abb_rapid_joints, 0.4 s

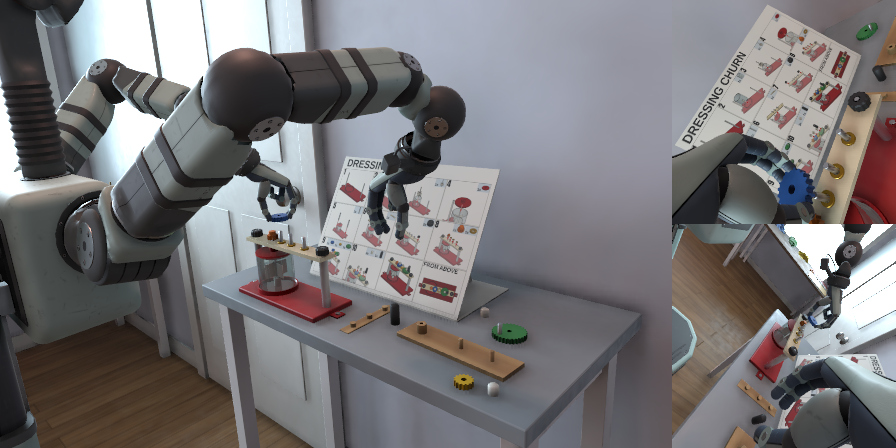R joints 169 51 8 89 50 -71 -134, 411 -385 230, 1 0 -100, 17 98 0, 27, tips 13 19 104, 20 59 105, 5 59 105, -8 34 55. L joints 138 13 65 110 51 -3 -13, 474 -20 187, 1 0 -100, -92 39 0, 30, tips 13 -19 104, 20 -61 105, 5 -62 105, -8 -36 47. Torso joints 681. Base. Camera -184 -902 469, 66 70 -27, 72 -69 -7
T_ROB_R: MoveAbsJ [169.2,50.8,7.6,88.7,50.3,-70.8,-133.7], vmax, fine, tool0;
T_ROB_R: g_MoveTo 27.0;
T_ROB_R: Set_thumb [12.8,19.1,104.1];
T_ROB_R: Set_index [19.8,58.6,105.0];
T_ROB_R: Set_middle [5.2,58.8,105.3];
T_ROB_R: Set_ring [-8.3,33.9,55.3];
T_ROB_L: MoveAbsJ [138.0,12.8,64.7,109.8,51.3,-3.2,-12.6], vmax, fine, tool0;
T_ROB_L: g_MoveTo 29.7;
T_ROB_L: Set_thumb [12.9,-18.9,104.4];
T_ROB_L: Set_index [19.6,-60.9,105.1];
T_ROB_L: Set_middle [4.7,-61.6,105.2];
T_ROB_L: Set_ring [-8.2,-35.8,47.2];
Set_torso [680.6];
Set_base [0.0,0.0,0.0];

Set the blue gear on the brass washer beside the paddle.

T_ROB_R: MoveAbsJ [169.3,50.9,7.5,88.8,50.3,-70.7,-133.7], vmax, fine, tool0;
T_ROB_R: Set_thumb [13.0,19.2,104.2];
T_ROB_R: Set_index [19.7,58.6,105.0];
T_ROB_R: Set_middle [5.1,58.4,105.4];
T_ROB_R: Set_ring [-8.3,34.3,55.2];
T_ROB_L: MoveAbsJ [137.0,10.8,64.2,110.6,52.1,-1.1,-8.4], vmax, fine, tool0;
T_ROB_L: g_MoveTo 15.0;
T_ROB_L: Set_thumb [13.9,-29.7,102.3];
T_ROB_L: Set_index [19.2,-55.3,104.0];
T_ROB_L: Set_middle [5.2,-55.1,103.2];
T_ROB_L: Set_ring [-8.2,-35.8,47.1];
